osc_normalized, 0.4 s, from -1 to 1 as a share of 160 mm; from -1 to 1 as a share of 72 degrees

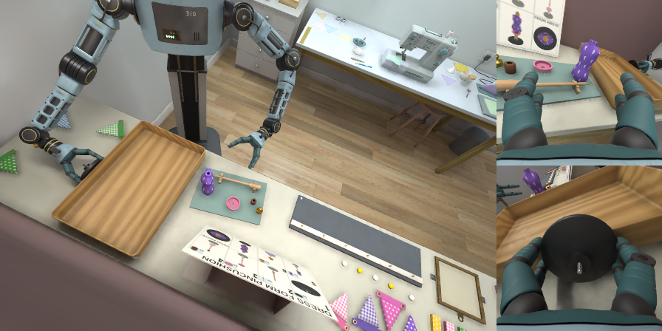R 521 -389 56, 48 79 -38, 76 -59 -27, 98, tips 20 -56 132, 19 58 132, -19 58 132, -19 -57 132. L 506 234 104, 66 -74 -14, -67 -66 34, 112, tips 19 66 131, 19 -66 131, -19 -66 131, -19 66 131. Base. Camera 1041 45 937, -49 21 -85, 14 98 16

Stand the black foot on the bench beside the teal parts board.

[-0.013, -0.019, 0.169, -0.016, -0.004, 0.004, -0.49, 0.000, 0.000, 0.000, 0.000, 0.000, 0.000, 0.000, 0.000, 0.000, 0.000, 0.000, 0.000, 0.002, -0.004, 0.000, 0.000, 0.000, 0.000, -1.00, 0.000, 0.000, 0.000, 0.000, 0.000, 0.000, 0.000, 0.000, 0.000, 0.000, 0.000, 0.000, 0.000, 0.000, 0.000]
